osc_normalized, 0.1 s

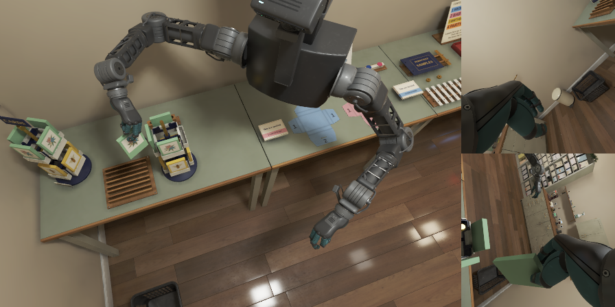R 490 -422 488, 52 -12 -85, 23 97 1, 9, tips 15 34 125, 23 59 125, 7 58 125, -10 43 56. L 492 335 281, 42 20 -89, -76 60 -22, 24, tips 15 -27 125, 24 -66 126, 6 -66 125, -10 -40 66. Base. Camera 794 137 1311, -42 -21 -88, -43 90 -1

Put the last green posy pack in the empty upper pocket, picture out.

[-0.094, 0.083, 0.072, 0.007, -0.002, 0.161, 1.00, 0.000, 0.000, 0.000, 0.000, 0.000, 0.000, 0.000, 0.000, 0.000, 0.000, 0.000, 0.000, 0.000, 0.000, 0.000, 0.000, 0.000, 0.000, 0.49, 0.000, 0.000, 0.000, 0.000, 0.000, 0.000, 0.000, 0.000, 0.000, 0.000, 0.000, 0.000, 0.000, 0.000, 0.000]
